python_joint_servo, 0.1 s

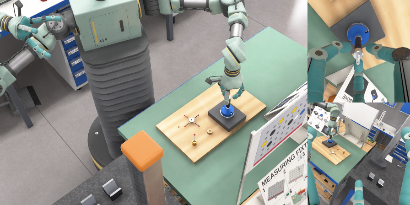R joints 52 59 42 142 -94 102 -79, 266 -255 483, 65 75 -7, 74 -65 -17, 142, tips 0 -82 147, 71 41 147, -71 41 147. L joints 109 52 -112 86 -110 101 -162, 534 373 150, 0 0 -100, -95 -32 0, 30, tips 0 23 146, 20 -11 146, -20 -12 146. Torso joints 398. Base. Camera 1440 -167 1370, -62 15 -77, 31 95 -7
right.servo_j([0.911, 1.030, 0.730, 2.487, -1.632, 1.787, -1.373])
right.gripper.move(0.142)
right.move_thumb(0.000, -0.082, 0.147)
right.move_index(0.071, 0.041, 0.147)
right.move_middle(-0.071, 0.041, 0.147)
left.servo_j([1.899, 0.912, -1.955, 1.493, -1.911, 1.764, -2.827])
left.gripper.move(0.030)
left.move_thumb(0.000, 0.023, 0.146)
left.move_index(0.020, -0.011, 0.146)
left.move_middle(-0.020, -0.012, 0.146)
torso.move(0.398)
base.move(0.000, 0.000, 0.000)

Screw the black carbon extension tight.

left.servo_j([1.870, 0.917, -1.908, 1.491, -1.946, 1.797, -2.298])
left.move_thumb(0.000, 0.023, 0.147)
left.move_index(0.020, -0.012, 0.146)
left.move_middle(-0.020, -0.011, 0.146)
